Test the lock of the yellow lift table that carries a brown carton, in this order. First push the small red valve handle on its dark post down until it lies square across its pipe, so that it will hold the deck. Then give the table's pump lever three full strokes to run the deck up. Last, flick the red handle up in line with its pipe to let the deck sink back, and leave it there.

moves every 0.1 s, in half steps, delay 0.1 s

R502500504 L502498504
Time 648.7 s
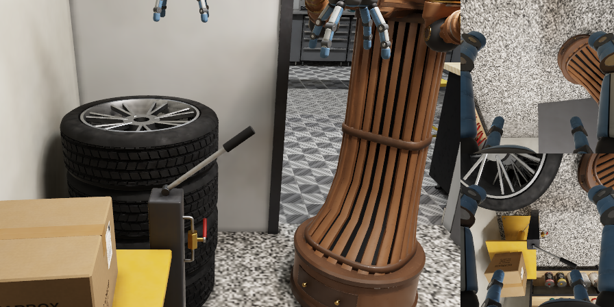C521 R462527657500600500572500430195t500390679i609500679m500609679r391500679e561488644 L581539561500600500428500570195t500610679i610500679m500390679r390500679e679502546

Lt500491504i495500502m500505502r505500502
Lt500455512i483498507m500517507r517499507
Lt500417508i445496512m499555512r555498512
R499498503 Lt500392487i433495509m499567509r567497509
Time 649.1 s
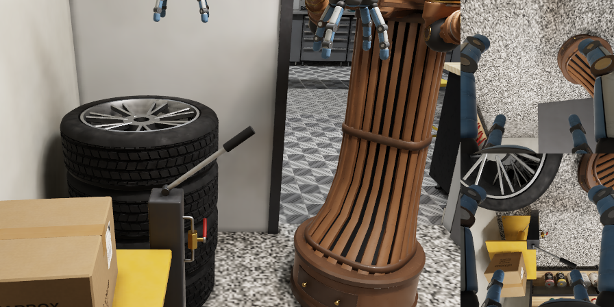C521 R462527657500600500572500430195t500390679i609500679m500609679r391500679e561488644 L581538561500600500428500570164t500583688i600499683m500400683r400500683e679502546

Lt500408472i437497502m499563502r563497502
L499498503i464498498m500536498r536498498
Lt500480487i493499500m500506500r506499500
Lt500494495i500500499m500500499r500501500
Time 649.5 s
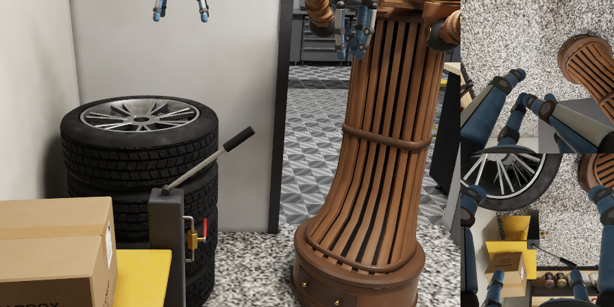C521 R462527656500600500572500430195t500390679i609500679m500609679r391500679e561488644 L581538561500600500428500570000t500477665i534495689m499467689r467496689e679502546

Lt500505504i495502491m500505491r505501491
Lt500511508i492504468m501513468r508503468
Lt500516511i498505451m501502450r503503450
Lt500520512i507503455m501496455r494502457
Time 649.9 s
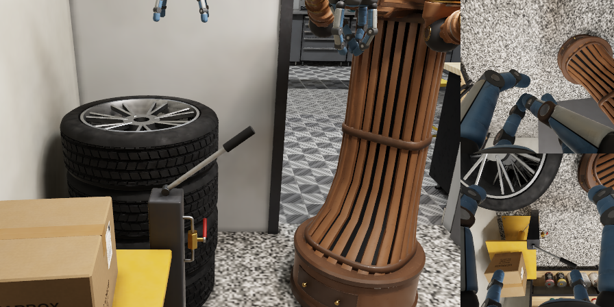C521 R462527656500600500572500430195t500390679i609500679m500609679r391500679e561488644 L581538561500600500428500570000t500477665i524498670m499469675r476498670e679502546

Lt500529518i510502474m501504464r490501474
Lt500516509i505500490m500500482r495500489
Lt500505502i504500497m500497494r495500496
Lr497500498
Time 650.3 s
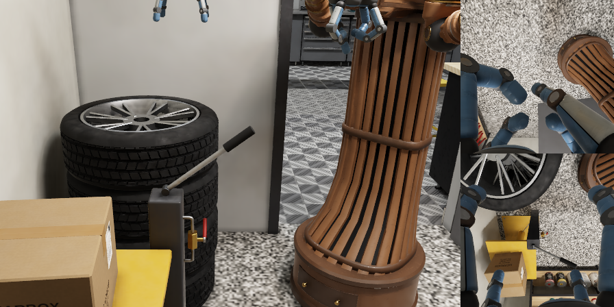C521 R462527656500600500572500430195t500390679i609500679m500609679r391500679e561488644 L581538561500600500428500570013t500500679i532500633m500467634r468500633e679502546

L494510505498504501500i502500499e496500500
L487530509497512504500e499492503
L475552513496520506500t500499500e496508497
L467570515496526509500e490536489
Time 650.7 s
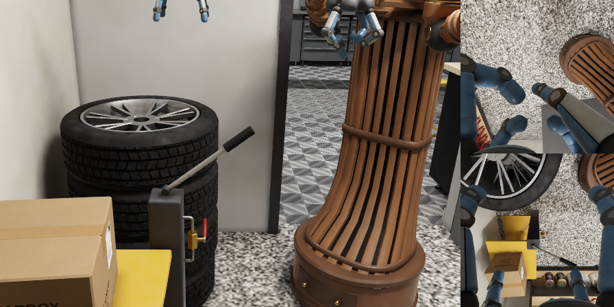C521 R462527656500600500572500430195t500390679i609500679m500609679r391500679e561488644 L579543562498600499433500574015t500501679i534500632m500466632r465500632e679501546

L462584517494532510500
L460590518492534511500
L460590518490534512500
L463590519490534512500
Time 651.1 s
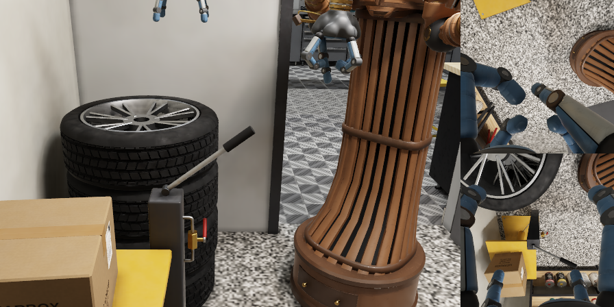C521 R462527656500600500572500430195t500390679i609500679m500609679r391500679e561488644 L570562565491599495452500588014t500500679i534500632m500466632r465500632e676510544

L463592521490534512500
L463592519489534510500
L463592516489534510500
L464592518488532511500
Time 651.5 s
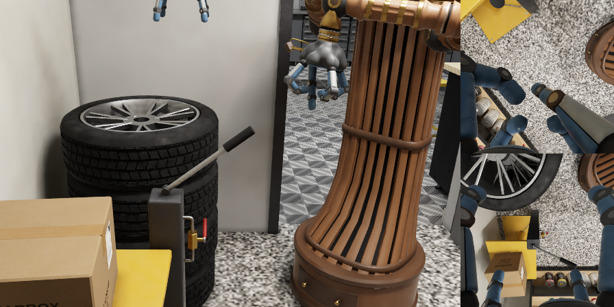C521 R462527657500600500572500430195t500390679i609500679m500609679r391500679e561488644 L561582568482598491476504597014t500500679i534500632m500466632r465500632e673522542

L463592516487532509500
L463592516487534509500
L461592515487532509500e476560501
Re494504501 L459592512484532508500e473560505
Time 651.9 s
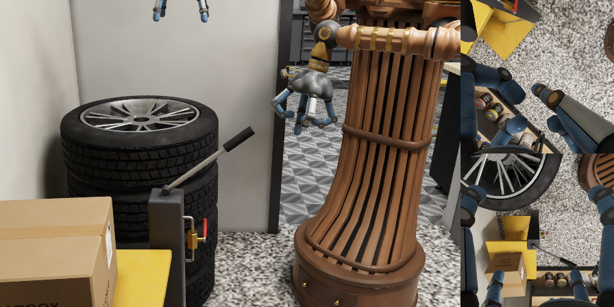C521 R462527657500600500572500430195t500390679i609500679m500609679r391500679e561488644 L553603571474596488501513599014t500500679i534500632m500466632r465500632e669533542

L458592510484532508500
L455590509484532508500
L452588507481532507500
L449586506481532507500
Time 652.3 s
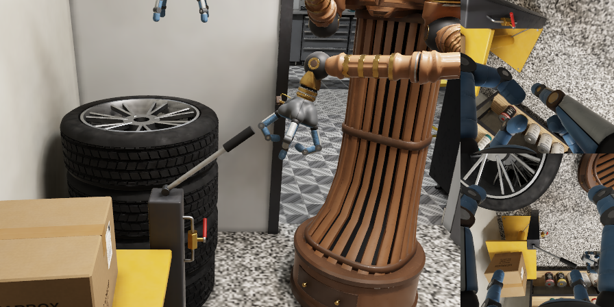C521 R462527656500600500572500430195t500390679i609500679m500609679r391500679e561488644 L543623573466593484523525594014t500500679i534500632m500466632r465500632e662544543

L447584502481530507500
L445582501481530507500
L439580499479530506500
L436576497479530506500
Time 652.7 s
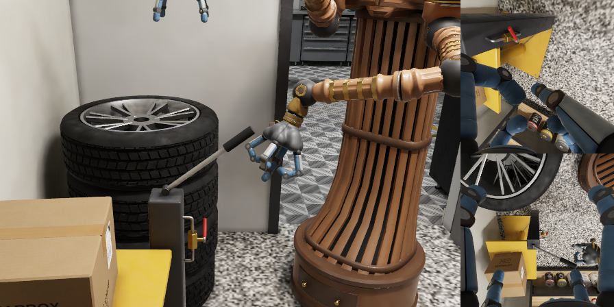C521 R462527657500600500572500430195t500390679i609500679m500609679r391500679e561488644 L530642573459589480543538582014t500500679i534500632m500466632r465500632e653552546

L435574495479530506500
L432572494479528506500e447544532
L428570491478528505500e442544536
L428568491478528505500
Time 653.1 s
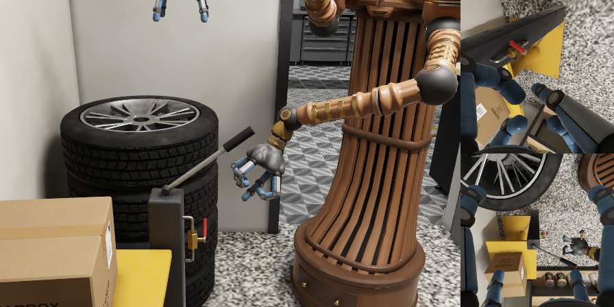C521 R462527657500600500572500430195t500390679i609500679m500609679r391500679e561487644 L515659572451584477558551563014t500500679i534500632m500466632r465500632e642560552

L427564490476528506500
L429560489475526504500
L439550491479520504500
L454536494484516504500
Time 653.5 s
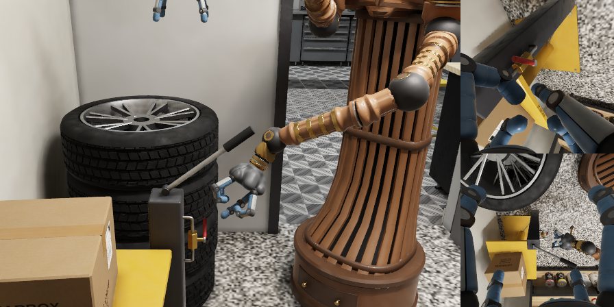C521 R461527657500600500572500430195t500390679i609500679m500609679r391500679e561488644 L499673570445579474568561541014t500500679i534500632m500466632r465500632e628567561

L473518496490510503500
L490504498
hold
hold
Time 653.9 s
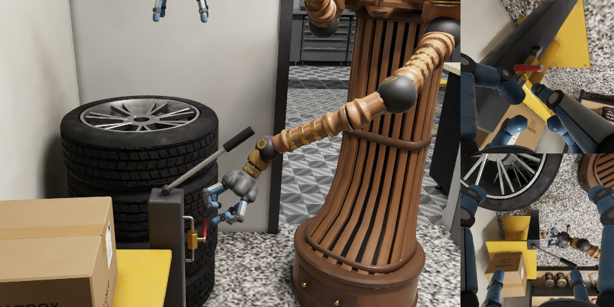C521 R461527657500600500572500430195t500390679i609500679m500609679r391500679e561488644 L494677569442577473570564533014t500500679i534500632m500466632r465500632e622570567

hold
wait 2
L502496499
hold
hold
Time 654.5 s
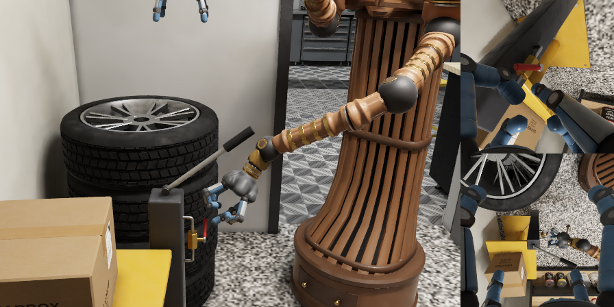C521 R461527657500600500572500430195t500390679i609500679m500609679r391500679e561488644 L494677569442577473569564533014t500500679i534500632m500466632r465500632e623570566

L499498503
L487496505
L473496505
L465496506
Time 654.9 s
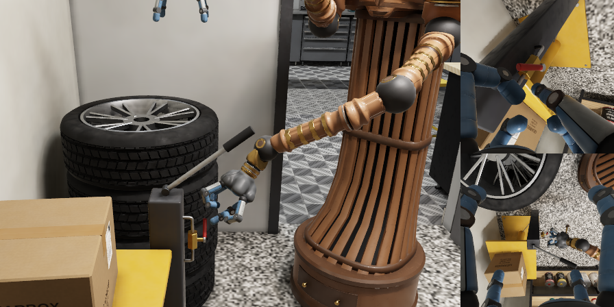C521 R462527657500600500572500430195t500390679i609500679m500609679r391500679e561488644 L491676569442577473569564533014t500500679i534500632m500466632r465500632e622570567

L465500511
L474508515
L487514518
L496514522
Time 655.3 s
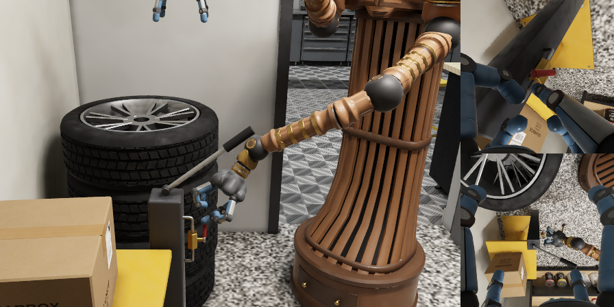C521 R461528657500600500572500430195t500390679i609500679m500609679r391500679e561488644 L485678572442577473569564533014t500500679i534500632m500466632r465500632e615571573

L502516526
L504522529
L505528531
L505532527t500503501
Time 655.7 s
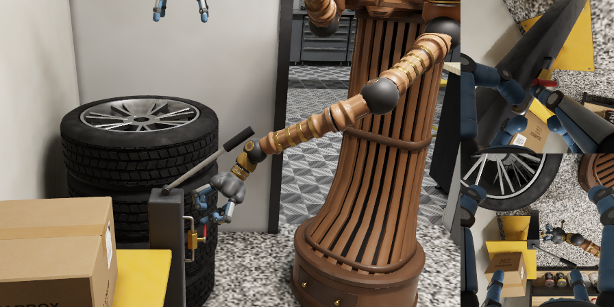C521 R462527657500600500572500430195t500390679i609500679m500609679r391500679e561488644 L484682577442577472569564533011t500496677i534500632m500466632r465500632e613574576

L504534521
L504532516t500505503
L505526511t500508504
L504514504t500509505
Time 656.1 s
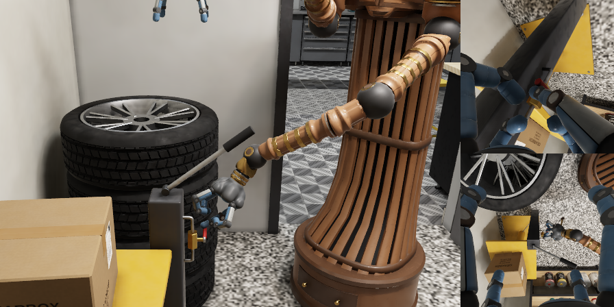C521 R461527657500600500572500430195t500390679i609500679m500609679r391500679e561488644 L484689580442577472569564533009t500495676i534500632m500466632r465500632e612579580

L505506502t500510505
hold
Lt500511506
L505502502
L513484504501500497500t500511506
L523460506502502495500t500512507
